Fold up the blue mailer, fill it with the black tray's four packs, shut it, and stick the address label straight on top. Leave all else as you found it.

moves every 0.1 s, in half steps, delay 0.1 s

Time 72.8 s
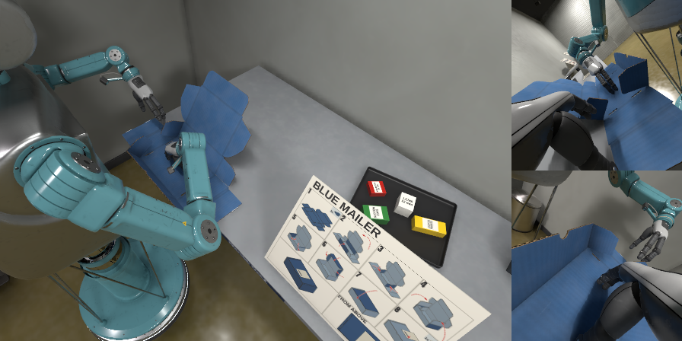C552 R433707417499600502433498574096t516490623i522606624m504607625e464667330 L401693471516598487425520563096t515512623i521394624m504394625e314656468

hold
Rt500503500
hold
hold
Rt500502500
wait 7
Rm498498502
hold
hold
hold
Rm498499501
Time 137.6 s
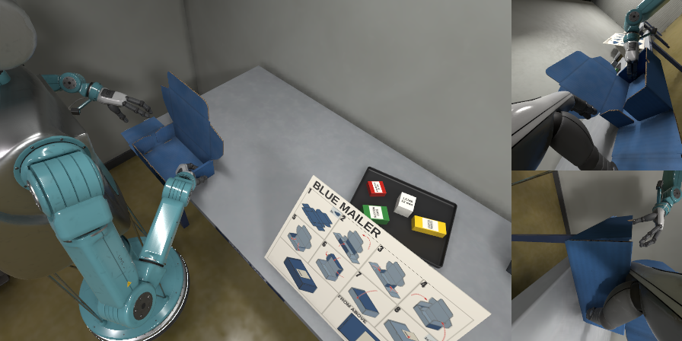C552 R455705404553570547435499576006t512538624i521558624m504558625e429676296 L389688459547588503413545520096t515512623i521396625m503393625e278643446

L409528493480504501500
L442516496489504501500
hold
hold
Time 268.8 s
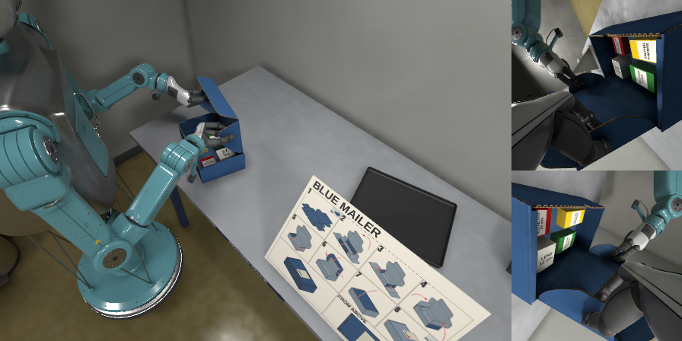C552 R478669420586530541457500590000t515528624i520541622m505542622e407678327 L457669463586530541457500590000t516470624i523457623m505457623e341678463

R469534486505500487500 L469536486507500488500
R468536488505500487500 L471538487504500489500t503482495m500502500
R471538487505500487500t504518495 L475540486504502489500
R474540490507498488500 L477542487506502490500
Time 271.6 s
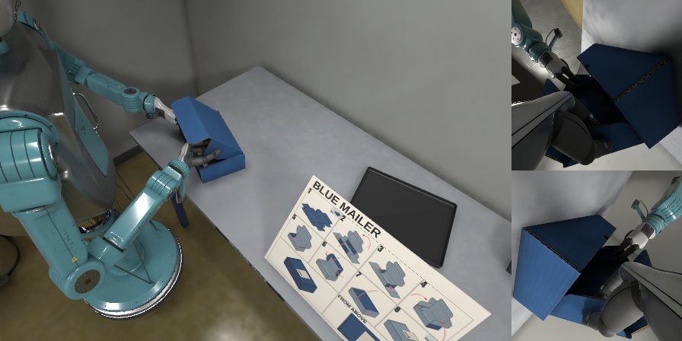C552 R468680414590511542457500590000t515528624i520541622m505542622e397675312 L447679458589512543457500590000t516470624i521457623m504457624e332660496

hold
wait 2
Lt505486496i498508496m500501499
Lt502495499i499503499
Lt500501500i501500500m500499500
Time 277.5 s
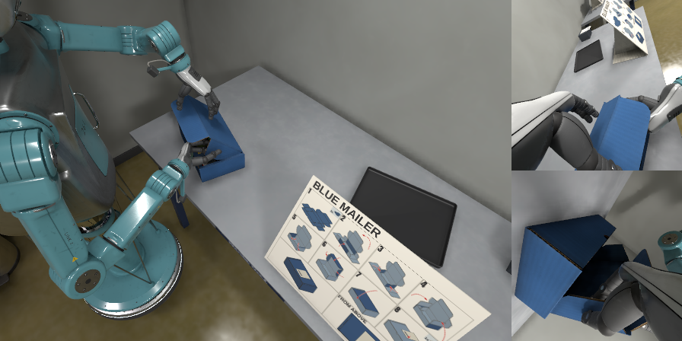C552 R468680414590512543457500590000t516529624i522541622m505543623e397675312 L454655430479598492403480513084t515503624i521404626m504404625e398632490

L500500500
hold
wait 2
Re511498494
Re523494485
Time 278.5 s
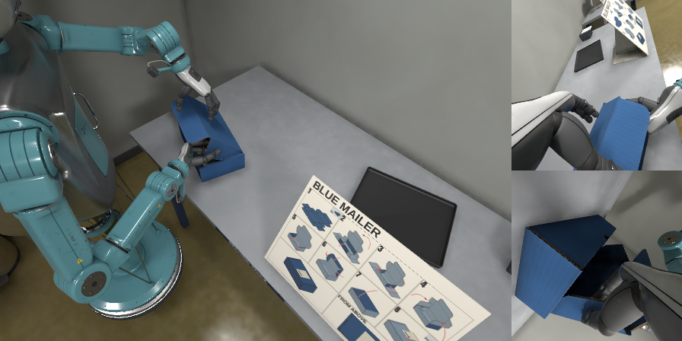C552 R468680414590512543457500590000t516529624i521541622m505543623e402673309 L454655430480598492403481513084t515503624i521404626m504404625e398632490

Ri501496498e532488484
Re531488486
Re533486487
Rt506517495i499493497m499495497e535486488
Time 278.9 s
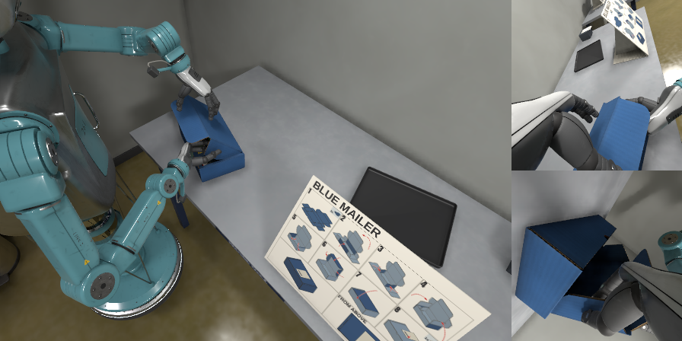C552 R468680414590512543457500590000t517530624i520543623m506543623e409671306 L454656430480598492403481513084t515503624i521404626m504404625e398632490

Re537484489
Re541480488
Re545476490
Re550474492
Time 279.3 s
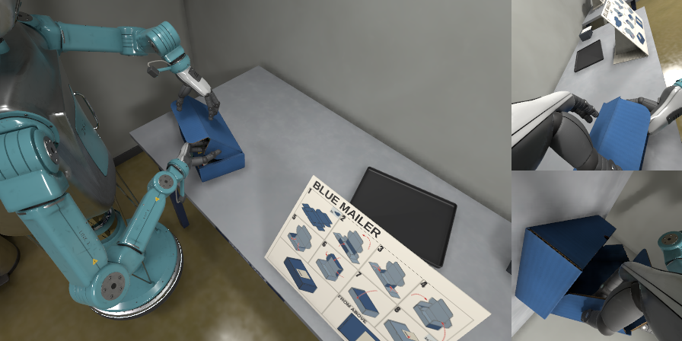C552 R467680414590512543457500590000t518530624i520543623m506543623e416668303 L454655430480598492403481513084t515503624i521404626m504404625e398632490

Re543478493
hold
hold
hold
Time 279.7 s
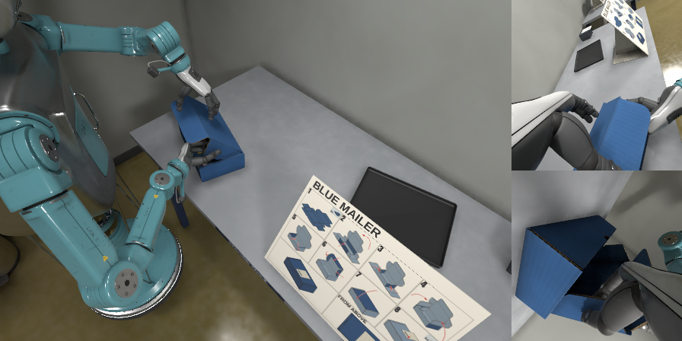C552 R468680414590512543457500590000t517530624i520543623m506543623e424663302 L454656430480598492403481513084t515503624i521404626m504404625e398632490

L499518502501500498500
L497536503500500496500e483514511
L493544506500500496500
Rt503512497i500495498 L493538506500500496500
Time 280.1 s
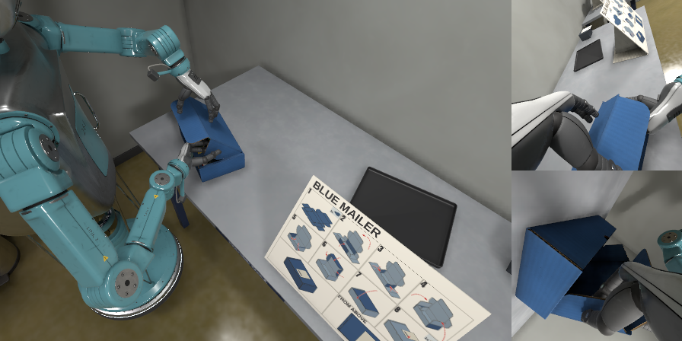C552 R468680414590512543457500590000t517530624i520543623m506543623e424663302 L453659430481598492402482513084t515503624i521404626m504404625e396634491

Rt501504499i500498499m500499499 L495524502500500496500
Rt500499500i500501500m500501500
Rm500502500 L500502500
Rt501499499i500503501m500502500
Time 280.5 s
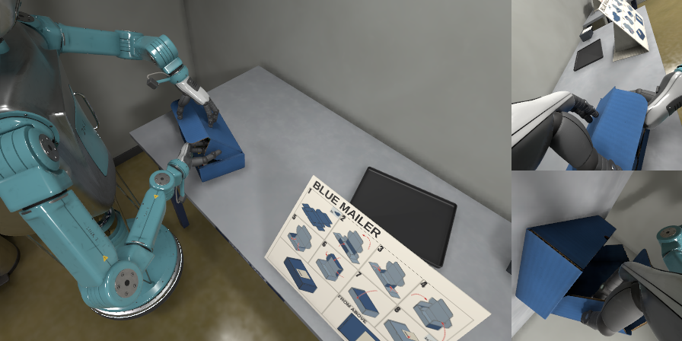C552 R467680414590512543457500590000t516528624i520542623m506544623e424663302 L452664431484598491402485513084t515503624i521404626m504404625e393637493

Rt501499499i500504501m501503500 Lt501499500
Rt501496500i500506500m501509501
Rt500491501i501525502m501518502
Rt499491500i500527501m500515501
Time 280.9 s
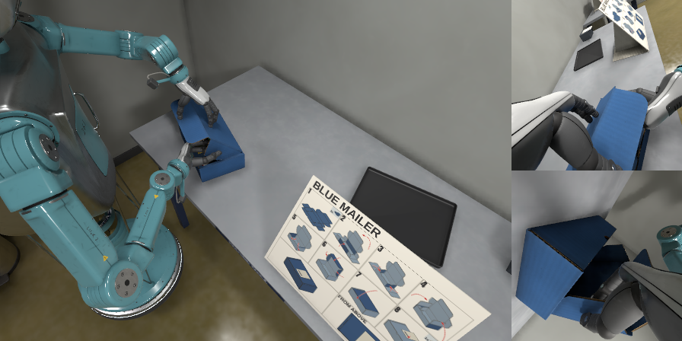C552 R468680414590512543457500590008t517525624i520545623m507550623e424663302 L452664431484598491402485513084t515503624i521404626m504404625e393637493

Rt498496500i500520501m498515501
Rt499501500i500508501m498509501
Rt499504501
Rt500505501m499502501 Lt500499501
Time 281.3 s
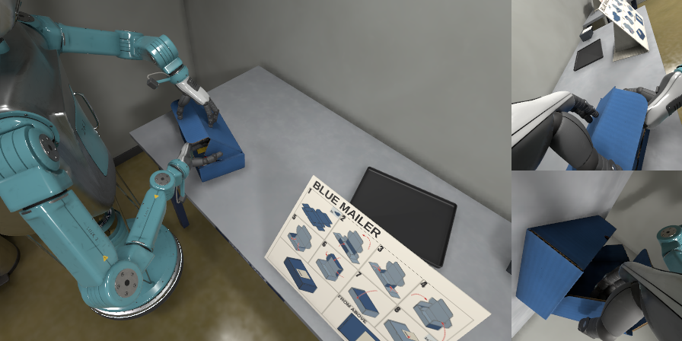C552 R468680414590512543457500590034t516519624i521569625m505568625e424663302 L452664431484598491402485513084t515503624i521404626m504404625e393637493

Rt500504500m499501500
hold
hold
Lt500498500i500501500m500501500
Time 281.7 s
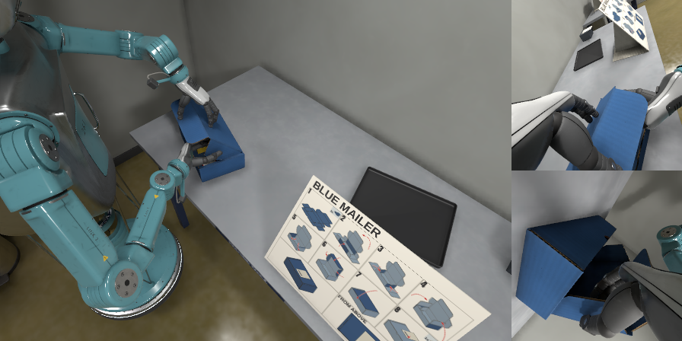C552 R468680414590512543457500590030t516524624i521569625m504569625e424663302 L452664431484598491402485513083t515502625i521404626m504404625e393637493

R501500498 Lt500494501i500504501m500503501
R501500496 Lt500492501i500505501
R502500494 Lt500495500i500503500m500502500
R497500492
R470502478 Li500503500m500501500
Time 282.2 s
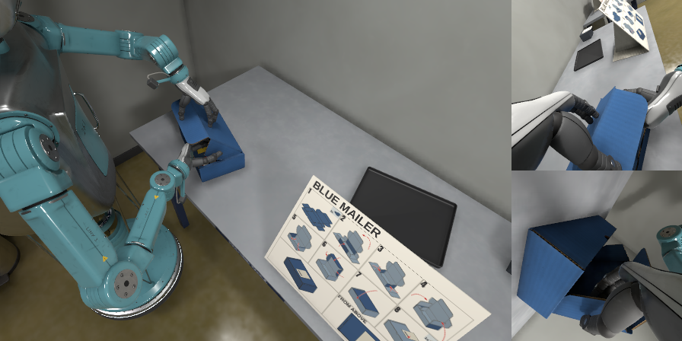C552 R468680414590512543457500590030t516524624i521569625m504569625e424663301 L452664431484598491402485513076t515497626i521406626m504407626e393637493

R440502462 Lt500499500m500502500
R428502448
R439496442 Lt500501500i500502500
R478476436495502507500
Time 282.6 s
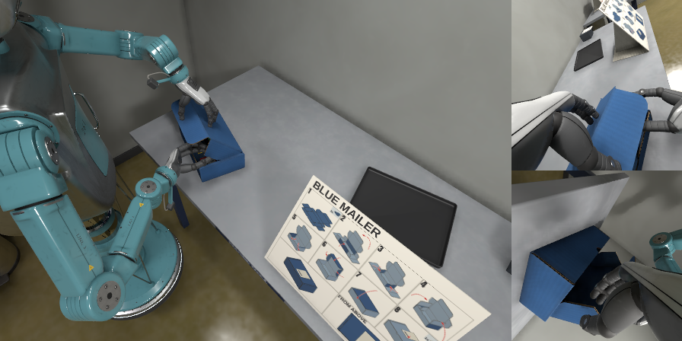C552 R458680406590512543457500590030t516524624i521569625m504569625e414662294 L452664431484598491402485513074t515497625i521406626m504408625e393637493

R520456437492502514500 Li500501500
R545452455489500523500 Lt500501500
R553462474486500531500t499497500i500504500m500503500 Lt500501500
R561476487484500535500t499491500i500509500m500509500 Lt500501500m500499500
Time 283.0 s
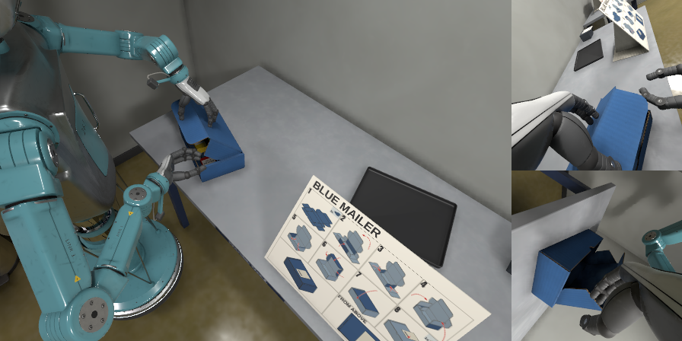C552 R459674394588523542457500590030t516524624i521569625m504569625e421647282 L452664431484598491402485513075t515498625i521407626m504409625e393637493

R569486493484502535500t500486500i500514500m500514500
R584500499484502535500t500483500i500517500m500517500
R593510508484502537500t500482500i500518500m500518500 Lt500501500
R586512532485502537500t500482500i500518500m500518500
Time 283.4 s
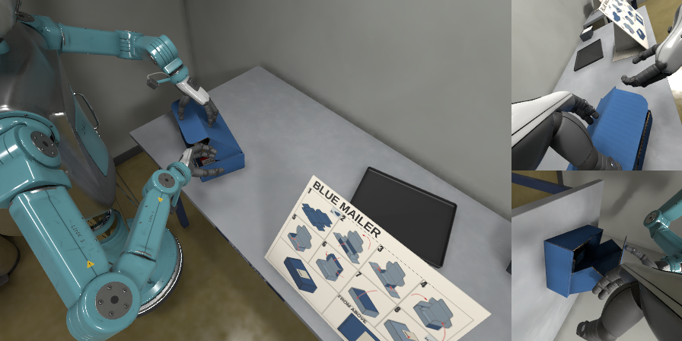C552 R473672392579549537458500591057t515511624i521583625m504583625e438632283 L452664431484598491402485513076t515499625i521407626m504408625e393637493

R571508555485500537500t500485500i500515500m500515500
R556508578484500537500t500490499
R549508590484500537500
R544510597484502537500
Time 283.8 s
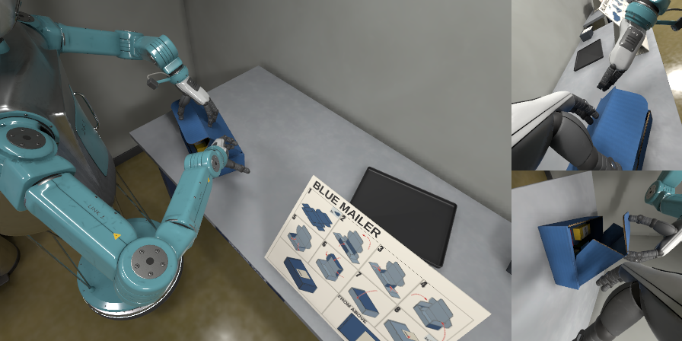C552 R488675402564571529459500591096t515491624i521604625m504602626e454627298 L452664431484598492402485513077t515500625i521407626m504408625e393637493

R538512594484502535500m500501500
R521520594484502535500
R501528591485502537500
R485534589486502535500
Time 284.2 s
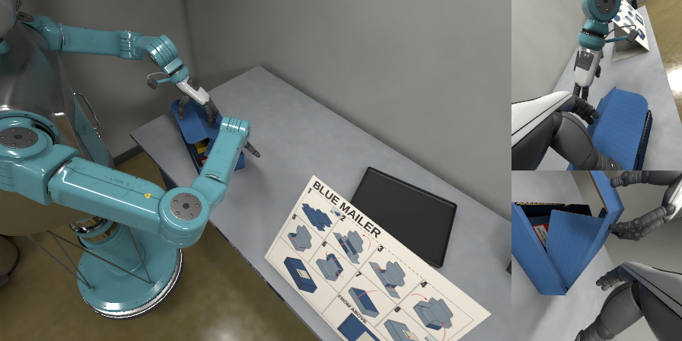C552 R495679422543588519459500591096t515490624i521602625m504604626e465627324 L452664431484598491402485513077t515500625i521407626m504408625e393637493

R476540583485502533500
R469552563489500523500
R468560539495500513500e485522554
R479542515498502506500
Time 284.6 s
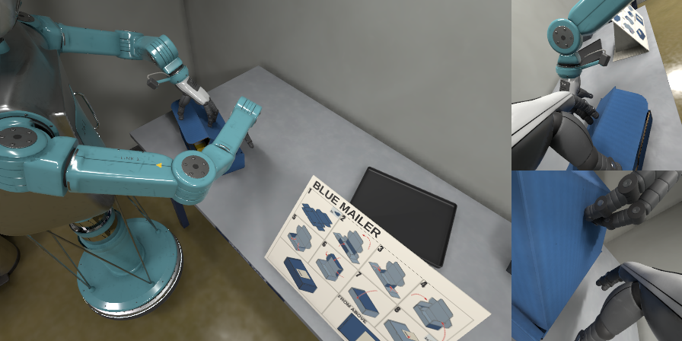C552 R490688439521597509460500591096t515490624i521602625m504604626e464631348 L452664431484598491402485513077t515500625i521407626m504408625e393637493

hold
L500500500
hold
hold
R495504496 L496516500497500486500
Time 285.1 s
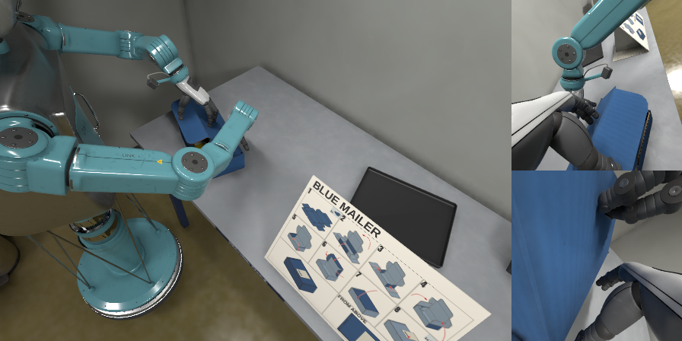C552 R487693441519598508460500592096t515490624i521602625m504604626e463632351 L452664431484598491402485513077t515500625i521407626m504408625e393637493

R488504493 L492530499496498471500
R484504492 L487540499497498464500
R485504494 L489540500495500464500
L497540503495502468500
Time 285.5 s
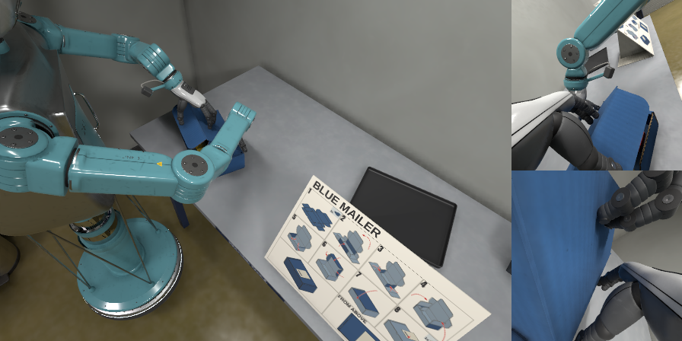C552 R485694439519598508460500592096t515490624i521602625m504604626e463633349 L452669431500599490401502512078t515501625i521407626m504408625e386643496

L504538506498502473500t500501500i500497500m500496500
Ri502502500 L512536507498502482500t500502500
Ri503502499 L514534508500502489500
Rt501500500 L512532507501500492500
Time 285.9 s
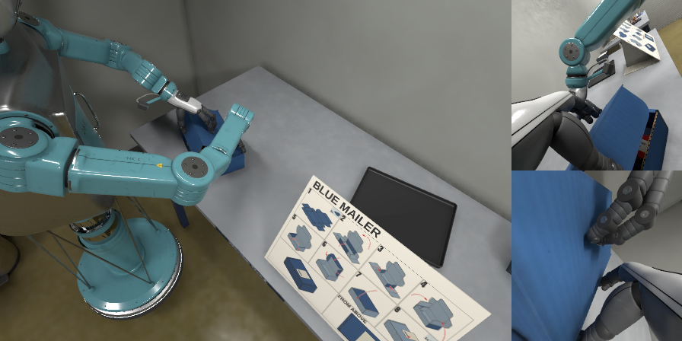C552 R484694439519598509461500592096t515490624i519602625m504604626e463633348 L453676431518597487403520513083t516504625i521405626m504405625e376649497

R496502499i503503499 L508530507498500493500t498497500
Ri503504499 L503526503t497496500
Ri504504499 L499522502t496494500
L496518499501500498500
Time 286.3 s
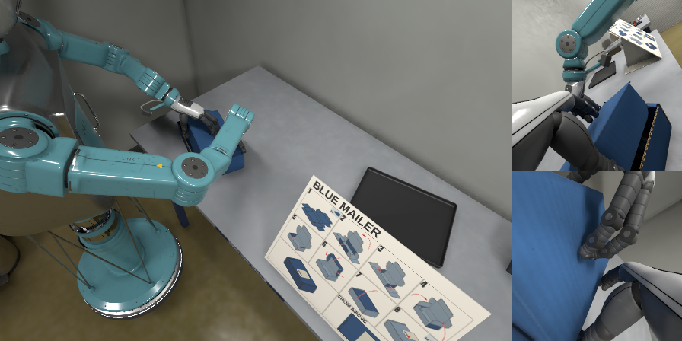C552 R484694439519598508461500592096t515490624i520603625m504604626e463633348 L454682432522597486404524514087t517506624i521404626m504404625e373652497

Ri504503499 L494516500502500501500t496494501
Rt501499500 L486514497503500510500t496494501i500501500
L480512496503498520500t496494501
L474512494504498527500
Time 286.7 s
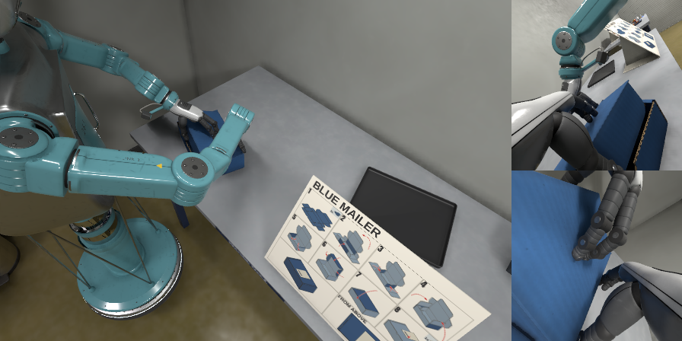C552 R484694439519598508461500592096t515490624i521604624m504604626e463633348 L453684431521597487403522514087t516504624i521401625m504402625e372653497

L473516492504498529500t497494500i500505500m501504500e527486496
Rt500501500i501500500 L475528492502500527500i500506501m501506500
Ri498498501 L481536493503500520500t499497500m501507501
Ri497498501 L487530495m500508501
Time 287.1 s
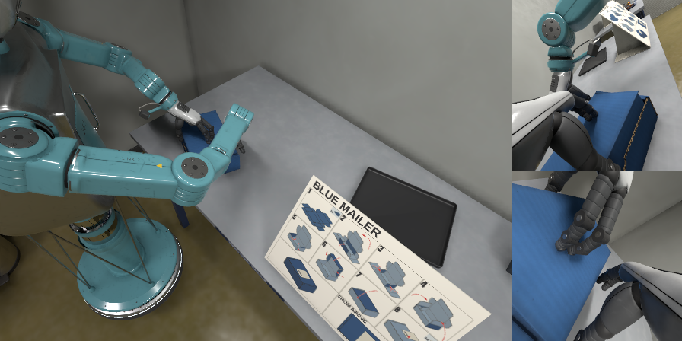C552 R484695439519598508460500592096t516489624i524606624m504604626e463633348 L447687430504599489401506512083t513500624i521404625m504399624e376651496

L493516497t501502500i500499500m500507501
Lt502504500i500498500
Lm501507501
hold
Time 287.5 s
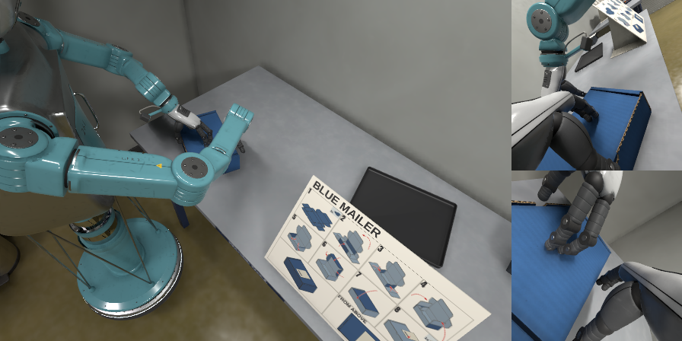C552 R484694439519598508460500592096t516490623i521604625m504604626e463633348 L446689430501599490401503512081t514500624i521405626m504402625e376652495

Rt499500500 Lt501501500m501508501
hold
R509478493501502498500t500507501i500493501m500495500 L495494502500502506500t501494500i500505500m500509501
R523440479503508499500t500512501i500487501m500489500 L496462509500506504500t500488500i500511500m500513501
R532414463505514498500t500512501i500488500m500489500 L505448526502514501500t500488500i500511500m500512500
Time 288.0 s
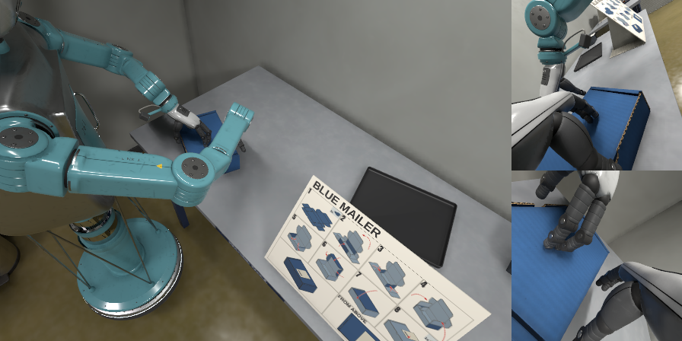C552 R485691438520598509461500592092t515493624i521599626m504601626e464633347 L446688430500599490401501513076t515499624i521407626m504408625e376652495

R533412448505522498500i500490499m500489500 L512464547503524497500t500488500i500511500m500512500
R531418441508528497500i500490500m500488500 L515486562505532493500t500489500i500511500m500512500
R532422435510532497500t500502498i500488500m500488500e505458416 L516494569504536491500t500490500i500511500m500512500
R531428431510536497500t500507499i500488500m500488500 L517494567504536491500t500491500i500511500m500505500
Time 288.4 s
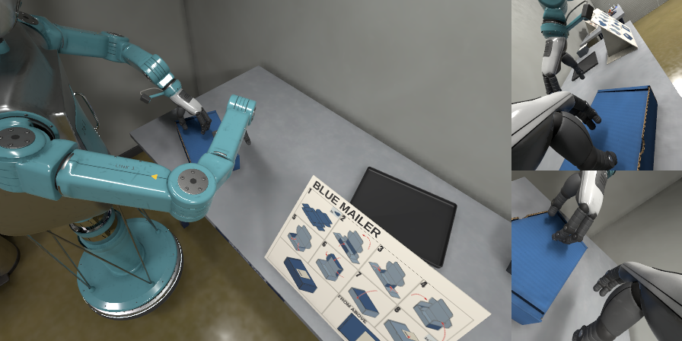C552 R492673427524597510478495597066t515504625i521585626m504586626e467625334 L448681440502600493405504532047t515485624i521422626m504423625e374644502

R532430429510536495500t500509500i500488500m500488500 L517494567505534491500t500493500i500506500m500505500
R534432430510536495500t500510500i500495500m500489500 L514496568505534491500t500497500i500504500m500503500
R537432428510536495500t500511500i500495500m500494500 L514496568505534491500t500497500
R537432428510536495500t500510500i500497500m500496500 L514494568505534491500t500497499i500504499
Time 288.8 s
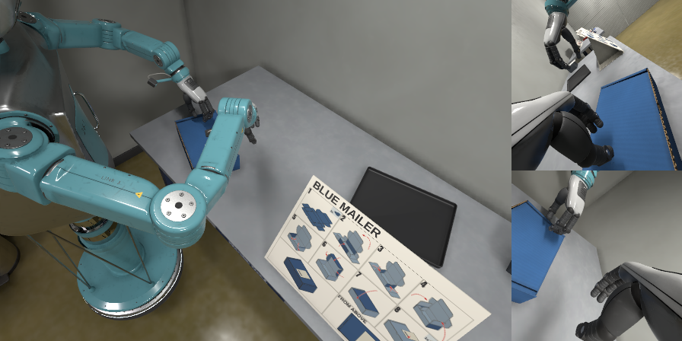C552 R499658412529595510504488599043t515514625i521573626m504572626e465617316 L451680455507600495417508555032t515477624i521430626m504430625e369636510

R538430429510536495500t500500499 L517494567505536491500t500499500i500501500
R539432427510538495500t500505499i500494499m500496499 L517494567505536491500
R541432428510536495500t500504500i500499500m499500500 L517496567505536491500
R541430428508536495500t500506499i500497499m500499499 L514496568505534491500
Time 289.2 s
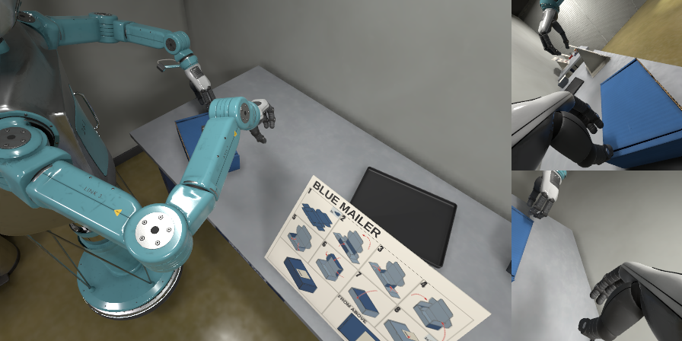C552 R508643396535593509530480593032t515520624i521567625m504568625e461612303 L455679469512599496434511574030t515476624i521431626m504430625e368632512

R540430430508536497500t501511498i500495499m500497499 L514494568506534490500
R540432430510536497500t499500500i500501500m500501500e482472469 L514494568506536490500
R543430429510536495500t500498501i500504501 L517496567505536491500
R534446445506528496500i500505501 L517496567505536491500
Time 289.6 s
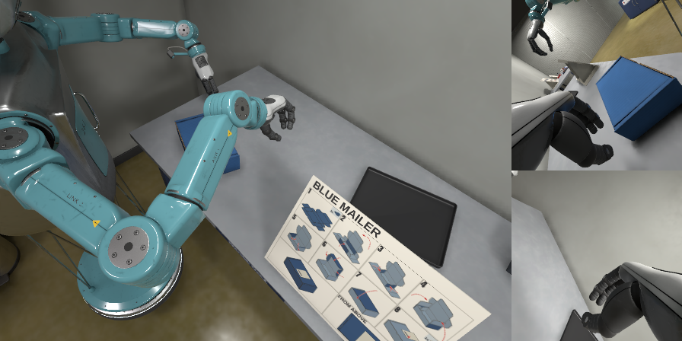C552 R516628381540592506552472581025t515527623i521566625m504568625e457607295 L458677483518598496456512589030t515476624i521431626m504430625e370631512

R517474472503514497500 L517496567505534491500
L512496552505526493500
R500500500 L505498526504514495500
hold
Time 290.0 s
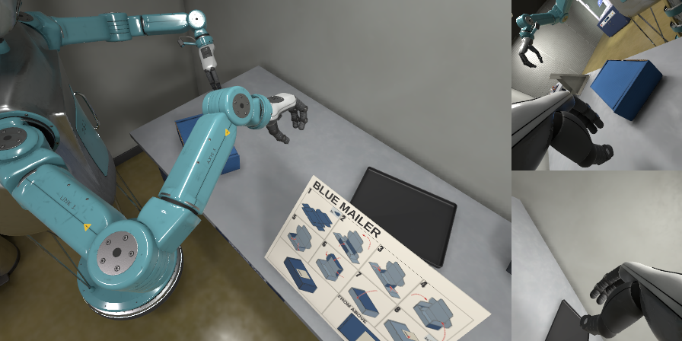C552 R520623376542591504559469574030t515524624i521569625m504569625e455605293 L461677495522597494476512596030t515476624i521431626m504430625e379629508

hold
hold
hold
B500497501
B501492503
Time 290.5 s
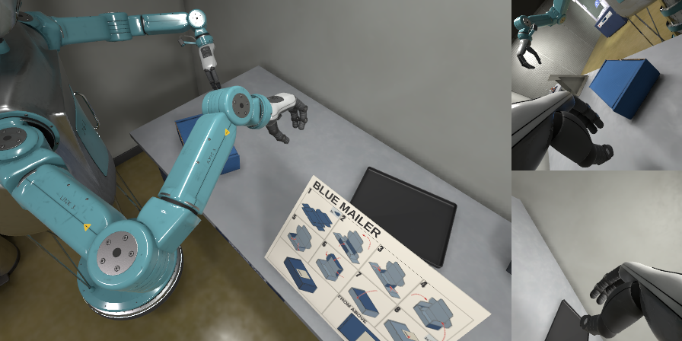C552 R520623376542591504559469575031t515524624i521569625m504569625e455605293 L462677495523597495477511597030t515476624i521431626m504430625e380629508

B501486505
L503500499 B502480507
B502474509
B503469511
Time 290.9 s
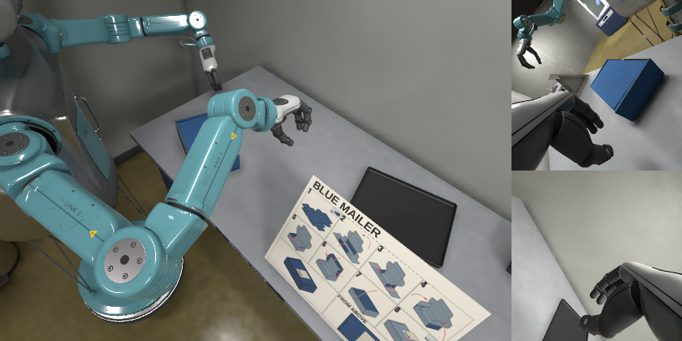C552 R523623373542591504558469576031t515524624i521569625m504569625e459605289 L463677492523597495475511596030t515476624i521431626m504430625e381629503

B504464513
B504459515
B504455517
B505451518
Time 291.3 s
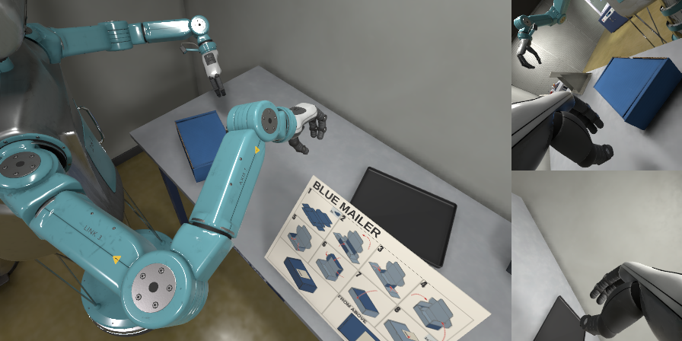C552 R531623367542591506555469578031t515524624i521569625m504569625e471605280 L467677483523597496472511595030t515476624i521431626m504430625e385629491

B506446519
B506442521
B506439522
B507437523
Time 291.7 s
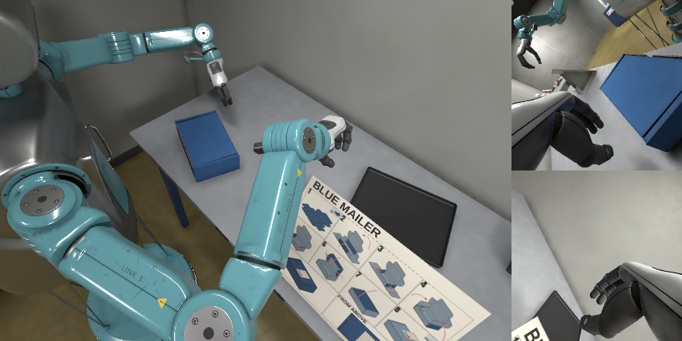C552 R545623357541591509550469581031t515524624i521569625m504569625e489605267 L473677469524597497466511593030t515476624i521431626m504430625e391629472

B507434524
B507432525
B508430525
B508429526
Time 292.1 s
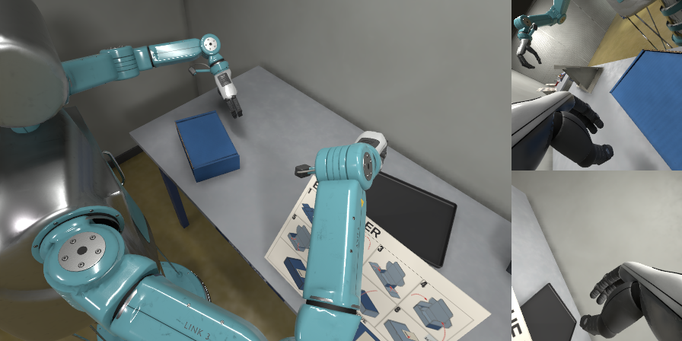C552 R562623346541591512544469584031t515524624i521569625m504569625e513605253 L482677453524597499459511591030t515476624i521431626m504430625e400629450

B508428526
B508428526
B508428526
B508429526
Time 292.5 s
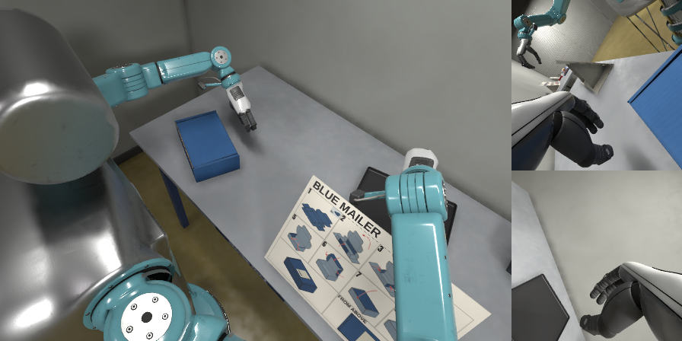C552 R582623336539591515537469588031t515524624i521569625m504569625e541605239 L494677436524597501452511587030t515476624i521431626m504430625e412629427

B508430526
B507431525
B507433524
B507436523
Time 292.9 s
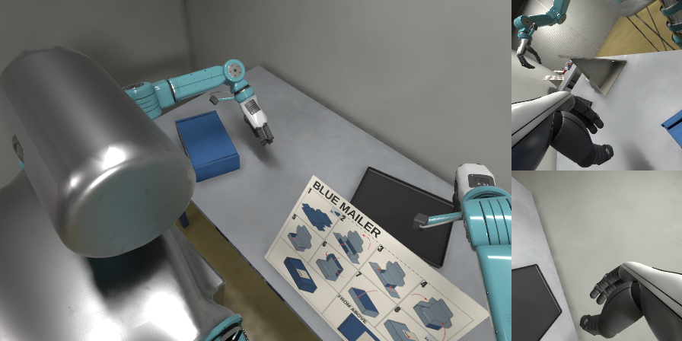C552 R602623328538591518530469590031t515524624i521569625m504569625e569605228 L506677421523597503445511583030t515476624i521431626m504430625e425629405

B506439522
B506442521
B506445520
B505449519
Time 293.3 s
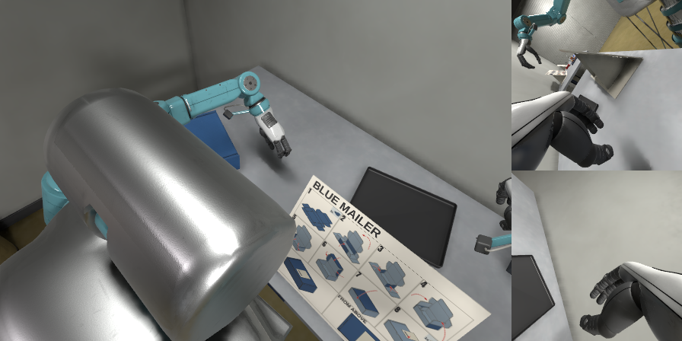C552 R620623322537591521524469592031t515524624i521569625m504569625e594605220 L518677408523597505440511579030t515476624i521431626m504430625e438629386

B505454517
B504458515
B503463513
B503468512
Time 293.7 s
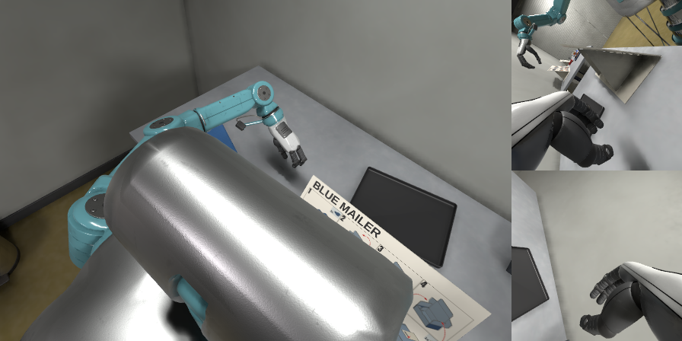C552 R634623318536591522519469593031t515524624i521569625m504569625e613605215 L528677399523597506436511576030t515476624i521431626m504430625e449629373

B503474510
B502479508
B501485505
B501490503
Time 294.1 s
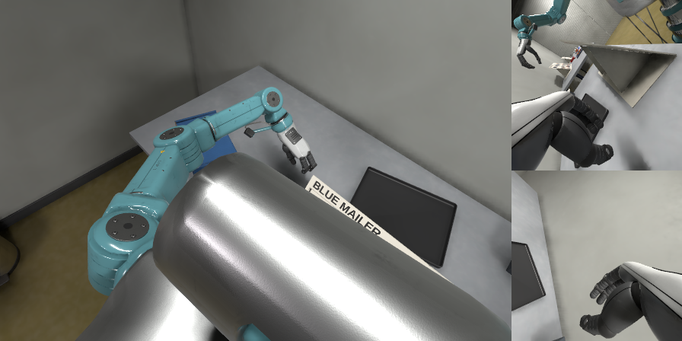C552 R642623317535591524516469594031t515524624i521569625m504569625e625605212 L534677394523597506433511574030t515476624i521431626m504430625e456629365

hold
hold
hold
hold
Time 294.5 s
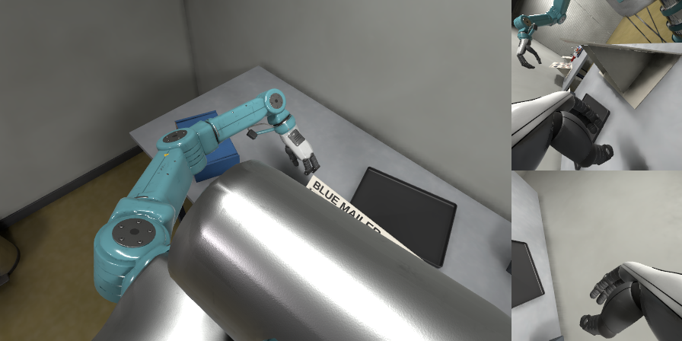C552 R644623316535591524515469594031t515524624i521569625m504569625e627605212 L535677393523597507433511573030t515476624i521431626m504430625e457629364

hold
hold
hold
R523526484510506500500
